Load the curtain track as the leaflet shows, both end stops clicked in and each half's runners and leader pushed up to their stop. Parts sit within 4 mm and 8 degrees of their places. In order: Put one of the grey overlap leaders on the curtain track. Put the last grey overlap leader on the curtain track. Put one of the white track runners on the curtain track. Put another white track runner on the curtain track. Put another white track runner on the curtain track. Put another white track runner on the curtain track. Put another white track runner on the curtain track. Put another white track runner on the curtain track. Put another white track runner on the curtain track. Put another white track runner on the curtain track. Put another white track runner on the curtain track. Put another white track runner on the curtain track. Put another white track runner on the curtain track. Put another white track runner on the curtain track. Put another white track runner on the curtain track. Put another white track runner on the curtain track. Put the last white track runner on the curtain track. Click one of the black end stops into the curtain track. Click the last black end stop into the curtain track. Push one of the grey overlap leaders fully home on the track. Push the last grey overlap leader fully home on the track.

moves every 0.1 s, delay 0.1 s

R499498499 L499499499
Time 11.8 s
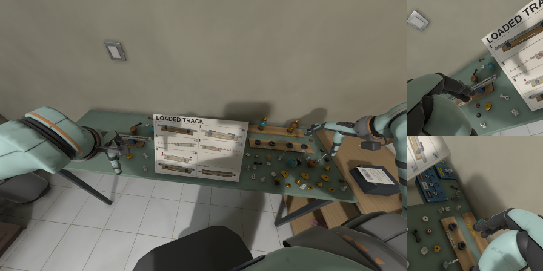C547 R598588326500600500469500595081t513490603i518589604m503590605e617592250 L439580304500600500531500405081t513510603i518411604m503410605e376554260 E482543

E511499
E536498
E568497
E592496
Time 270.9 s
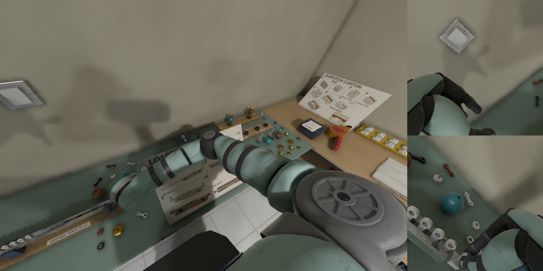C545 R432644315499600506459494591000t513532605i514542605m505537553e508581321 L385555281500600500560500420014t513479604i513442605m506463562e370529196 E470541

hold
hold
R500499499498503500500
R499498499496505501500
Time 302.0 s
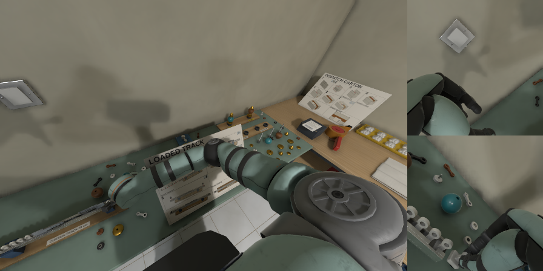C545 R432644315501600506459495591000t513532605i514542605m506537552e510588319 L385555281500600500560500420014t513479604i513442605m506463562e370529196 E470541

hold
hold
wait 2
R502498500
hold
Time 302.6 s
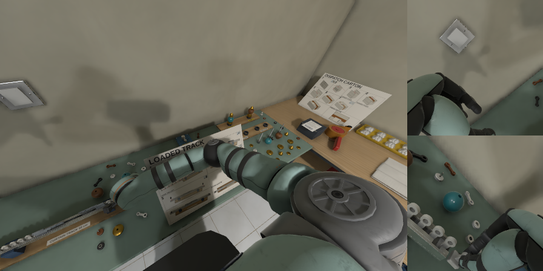C545 R432644315501600505459495591000t513532605i514542605m506537552e510588319 L385555281500600500560500420014t513479604i513442605m506463562e370529196 E470541

Rt500511496i501494498
R501499500
hold
R501498500500501500500
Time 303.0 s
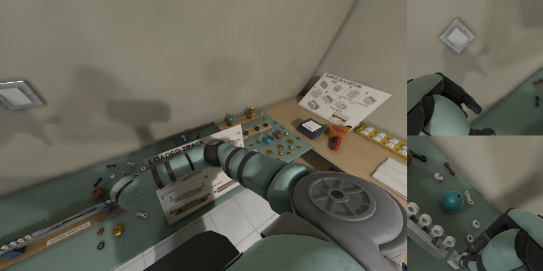C545 R432644315501600505459495591000t512532605i514543605m506537552e510588319 L385555281500600500560500420014t513479604i513442605m506463562e370529196 E470541

R500498500498504501500
R499498499495506502500
R499498499496505502500
hold
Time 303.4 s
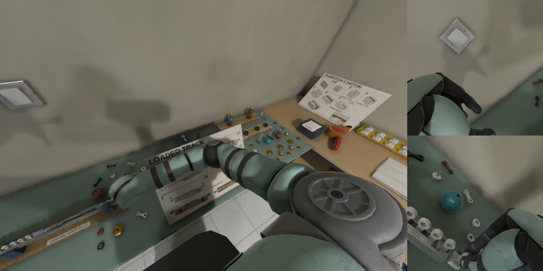C545 R431644315499600501464499593000t512533604i514543605m506537552e510589318 L385555281500600500560500420014t513479604i513442605m506463562e370529196 E470541

R500499499500500500500t503510497
R499499498
R497498497
R496498497
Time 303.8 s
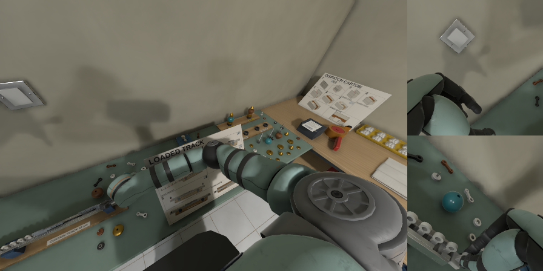C545 R430644314499600500465499594000t513532605i514543605m506537552e509589317 L385555281500600500560500420014t513479604i513442605m506463562e370529196 E470541

hold
R500499499
hold
hold
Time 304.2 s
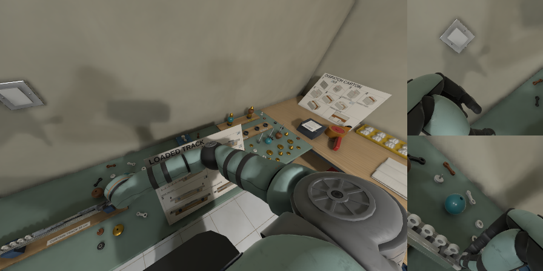C545 R429644314499600500465499594000t513532605i514543605m506537552e508589317 L385555281500600500560500420014t513479604i513442605m506463562e370529196 E470541

R500498499
R499498498
R496498496
R494498495
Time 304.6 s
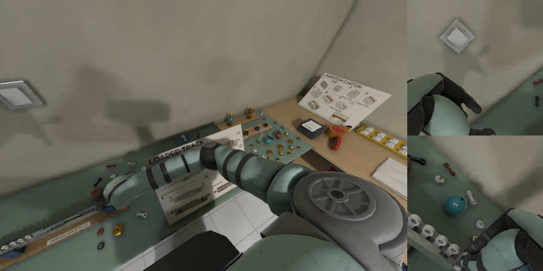C545 R429644313499600500465499594000t513532605i514543605m506537552e507589317 L385555281500600500560500420014t513479604i513442605m506463562e370529196 E470541

R496498496
R498498498
hold
hold
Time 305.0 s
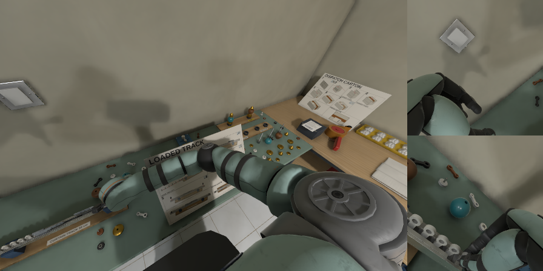C545 R426644312499600500465499594000t513533605i514543605m506537552e505589315 L385555281500600500560500420014t513479604i513442605m506463562e370529196 E470541

R501498499
hold
hold
hold
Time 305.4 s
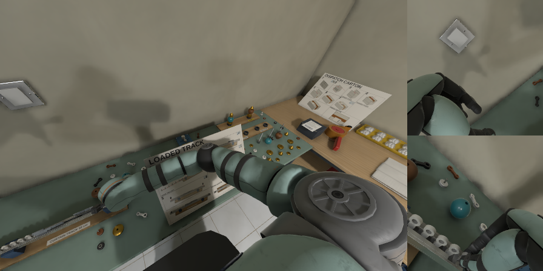C545 R426644312499600500465499594000t513533605i514543605m506537552e505589315 L385555281500600500560500420014t513479604i513442605m506463562e370529196 E470541

hold
hold
Rt501506498i501496499
Rt500501500i500499500
Rt500499500i500501500
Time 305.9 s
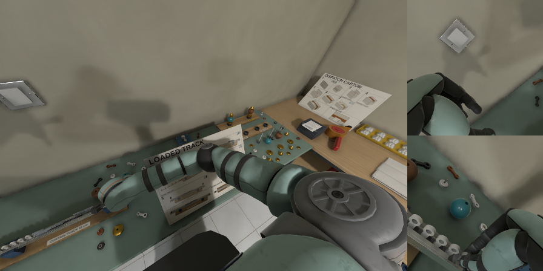C545 R426644312499600500465499594000t513532605i514543605m506537552e505589315 L385555281500600500560500420014t513479604i513442605m506463562e370529196 E470541

R501498500t500499500i499501500
Rt500498499i499502500
Rt500498500i499504501
Rt501494499i499512500m500499503
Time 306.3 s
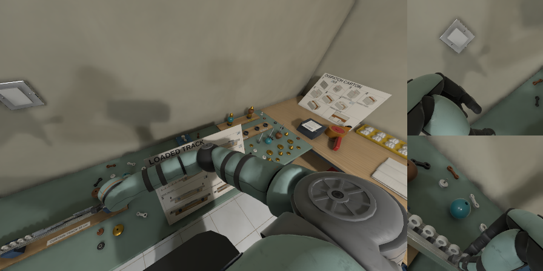C545 R426644312499600500465499594000t512529605i514543605m506537552e505589315 L385555281500600500560500420014t513479604i513442605m506463562e370529196 E470541

Rt501488499i499519498m500500505
Rt500492500i499513499m500500505
Rt499496500i499507500m500500504
Ri500500501m500500505
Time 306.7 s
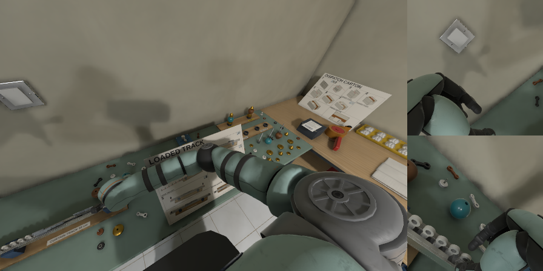C545 R426644312499600500465499594014t513520604i513557604m506537557e505589315 L385555281500600500560500420014t513479604i513442605m506463562e370529196 E470541

Rt500501500m500500502
R502494499i500499500m500500502
R502482499m500500502
R501468500e499487508
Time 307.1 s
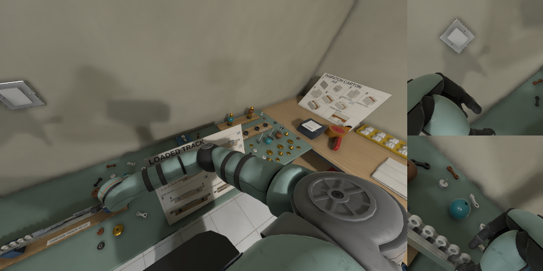C545 R426642312499600500465499594014t513521604i513558605m506537561e505588316 L385555281500600500560500420014t513479604i513442605m506463562e370529196 E470541

R501455500e497481511
R501446500e496478511
R501444499e495476509
R501445500
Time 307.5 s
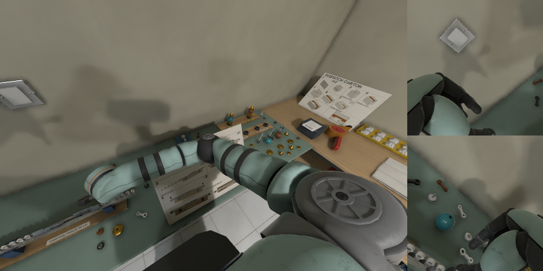C545 R426622312499600500465499594014t513521604i513558605m506537562e504578320 L385555281500600500560500420014t513479604i513442605m506463562e370529196 E470541

R501446500
R502445499
R502445499
R501448500499500499500
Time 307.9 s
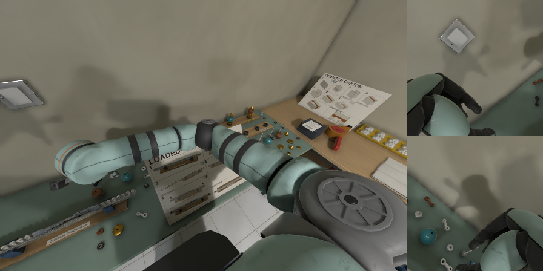C545 R426601312499600501465499594014t513521604i513558605m506537562e502568323 L385555281500600500560500420014t513479604i513442605m506463562e370529196 E470541

R501453500
R502461500e498460502
R502473499
R502484499
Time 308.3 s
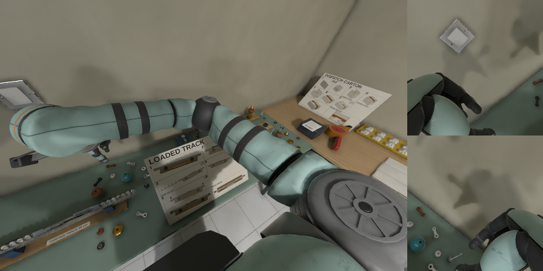C545 R426580312500600500465500594014t513521604i513558605m506537562e500548324 L385555281500600500560500420014t513479604i513442605m506463562e370529196 E470541

R501493499
hold
hold
hold
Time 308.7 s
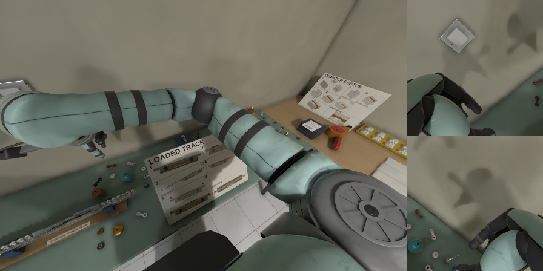C545 R426578312500600500465500594014t513521604i513558605m506537562e500547324 L385555281500600500560500420014t513479604i513442605m506463562e370529196 E470541

B500499500
B500494500
B500487500
B500479500
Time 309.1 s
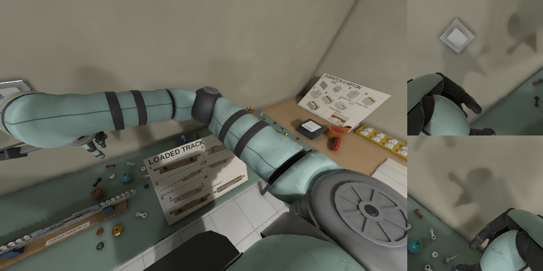C545 R427578312500600500465500594014t513521604i513558605m506537562e502547325 L386556281500600500560500420014t513479604i513442605m506463562e372529197 E470541

B500471499
B500464499
B499458499
B499452499
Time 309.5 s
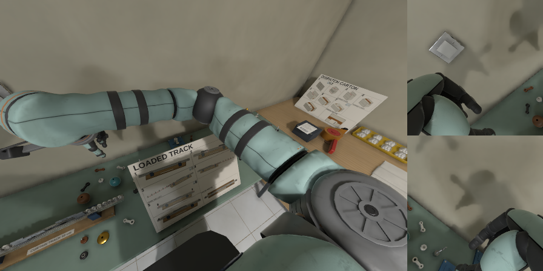C545 R427578312500600500465500594014t513521604i513558605m506537562e501547325 L386555282500600500560500420014t513479604i513442605m506463562e371529197 E470541

B499446499
B500441499
B500437499
B499434499
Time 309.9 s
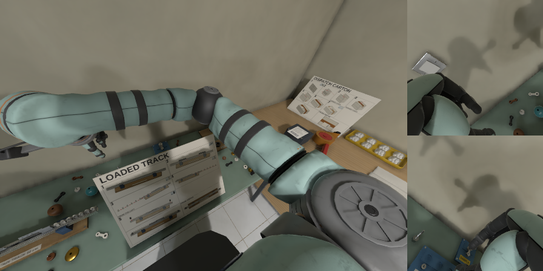C545 R427578312500600500465500594014t513521604i513558605m506537562e501547325 L386555282500600500560500420014t513479604i513442605m506463562e371529197 E470541

B499432499
B499430498
B499430498
B500430499
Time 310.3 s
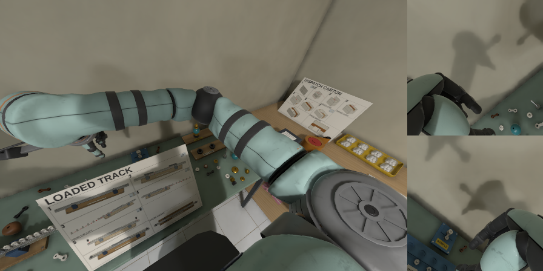C545 R426578312500600500465500594014t513521604i513558605m506537562e497547322 L385555281500600500560500420014t513479604i513442605m506463562e367529194 E470541

B500431499
B499433499
B499436499
B500440499
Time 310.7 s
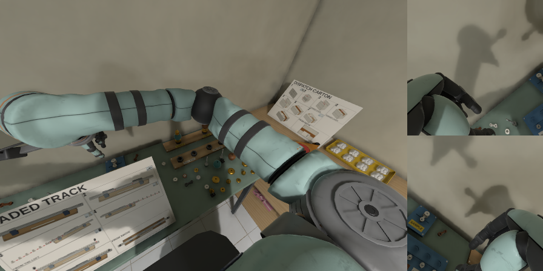C545 R426578311500600499465500594014t513521604i513558605m506537562e500547324 L385555281500600500560500420014t513479604i513442605m506463562e370529195 E470541

B500445498
B499449498
B499455499
B500462500
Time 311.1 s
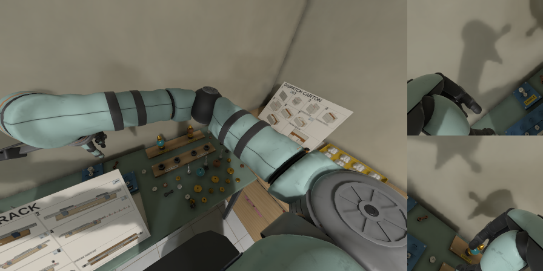C545 R426578311499600499465500594014t513521604i513558605m506537562e499547324 L385555281500600500560500420014t513479604i513442605m506463562e369529195 E470541

B500469500
B500476499
B500484499
B500492500
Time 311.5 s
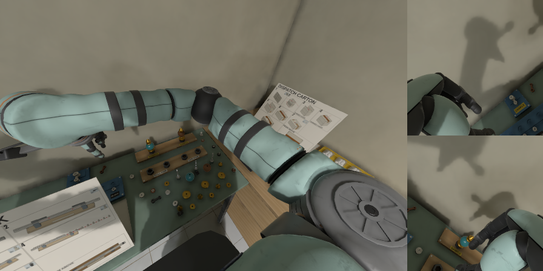C545 R426577311499600499465500594014t513521604i513558605m506537562e498547323 L385555281500600500560500420014t513479604i513442605m506463562e368529195 E470541

hold
hold
hold
hold
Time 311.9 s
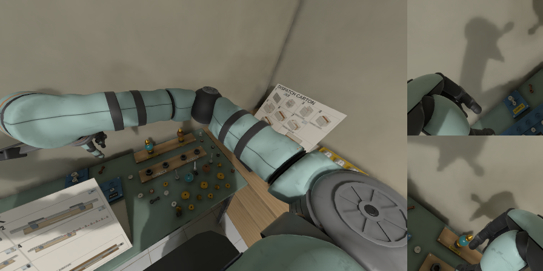C545 R426578311500600500465500594014t513521604i513558605m506537562e500547324 L385555281500600500560500420014t513479604i513442605m506463562e370529196 E470541

hold
hold
hold
hold
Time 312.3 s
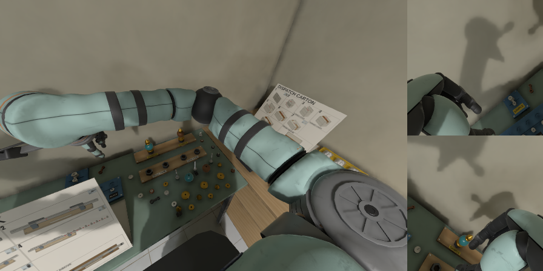C545 R426578312500600500465500594014t513521604i513558605m506537562e500547324 L385555281500600500560500420014t513479604i513442605m506463562e370529196 E470541

hold
R501502499e502485501 L501501500
R502509500e505463501 L502508501e499508502
R502515501e504458497 L502515501e499515502
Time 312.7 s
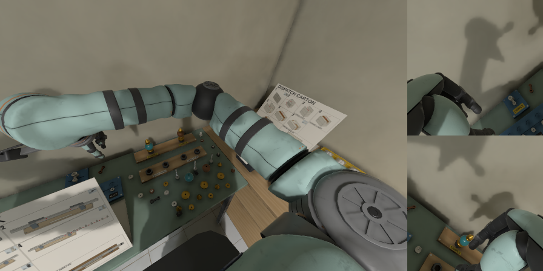C545 R426578311500600500465500594014t513521604i513558605m506537562e501543324 L385556281500600500560500420014t513479604i513442605m506463562e370529196 E470541

R502515501499500500500e502465493 L501517500e498518501
R501509500e501471489 L501511499e499515501
R502501499e499472486 L502502498
R503498498500500500500e500483491
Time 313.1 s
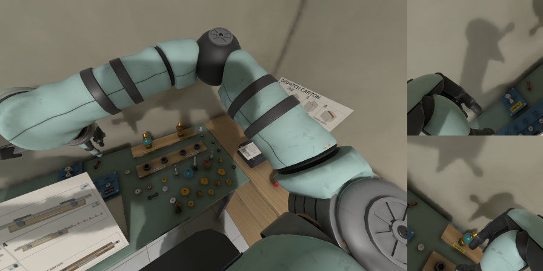C546 R428577308500600499465501594014t513521604i513558605m506537562e504516316 L387554278500600500560500420014t513479604i513442605m506463562e372527192 E470541

Re500494497
L503499499
hold
R501499501 L502499501
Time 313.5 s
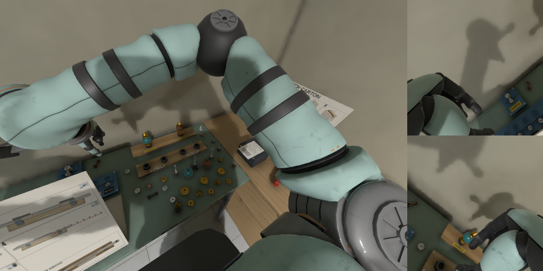C546 R428576308500600499465500594014t513521604i513558605m506537562e504515316 L387554278500600500560500420014t513479604i513442605m506463562e371527193 E470541

R504502505 L507502501500503500500
R510505512 L515505501500508500500
R518510523501500499500 L529511502500515500500
R525516534501500498500 L543517505500522500500
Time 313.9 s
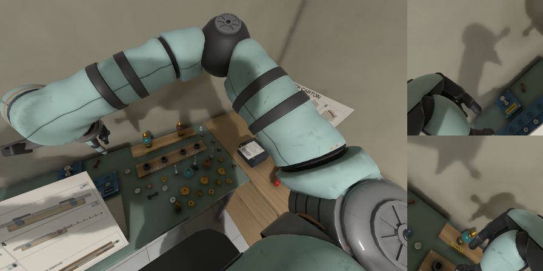C546 R432579314500600500465500594014t513521604i513558605m506537562e508517320 L394557279500600500549500413014t513479604i513442605m506463562e371528194 E470541

R531521543501500497500 L553522507500528500500
R535524549502500497500 L558526507500531500500
R536525551502500497500 L560527507500532500500
R536524550 L561528507500533499500
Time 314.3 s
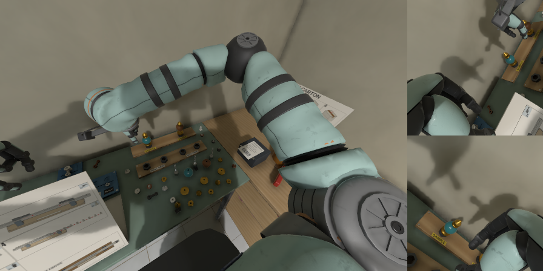C546 R444588332504600502465500594014t513521604i513558605m506537562e518522327 L414567282499600500513500401014t513479604i513442605m506463562e369533201 E470541

R535524549501501498500 L561534507499533499500
R536525549502501497500 L561542507499533499500e506549552
R536525550502500497500 L561555507500533499500
R535524550502500497500 L561568507501533499500
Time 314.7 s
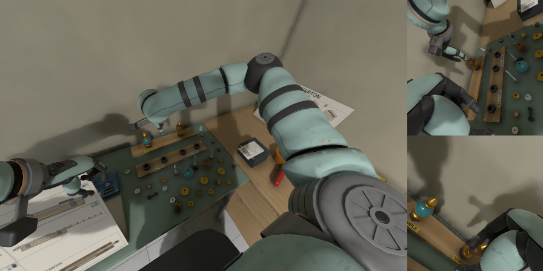C546 R459600354508600503465500594014t513521604i513558605m506537562e534532334 L440584285499600499464499407014t513479604i513442605m506463562e369548221 E470541

R535524550502500497500 L561579506500533499500
R535524549502500497500 L560584506500532500500
R535524549502500498500 L555579505501529500500
R535525550502500498500 L547568503501525499500
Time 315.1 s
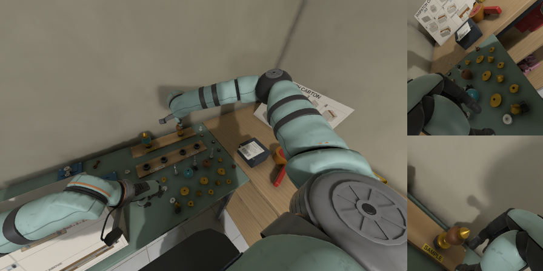C546 R475612377513599505465500594014t513521604i513558605m506537562e545541336 L465619288499600499425499434014t513479604i513442605m506463562e382580237 E470541

R534528549502500497500 L533549502501518499500
R533532548502501497500 L520530501501511500500
R529537544502501498500e489528500 L509514500501505500500
R524538537502500499500
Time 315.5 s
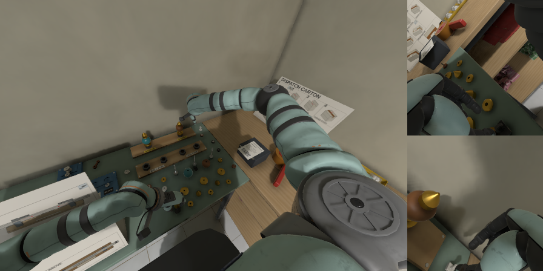C546 R490626399517598506466500594014t513521604i513558605m506537562e548551336 L478638289500600500411500453014t513479604i513442605m506463562e394594241 E470541

R517529526502500499500
R510518514 L500498498500500500500
R503508505501500500500
hold
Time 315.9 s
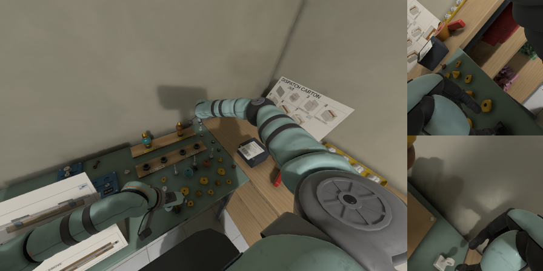C546 R497638409519598508466499594014t513521604i513558605m506537562e543562335 L478638289500600500411500454014t513479604i513442605m506463562e395595241 E470541

hold
hold
hold
L499499499
R498497498 L498499499
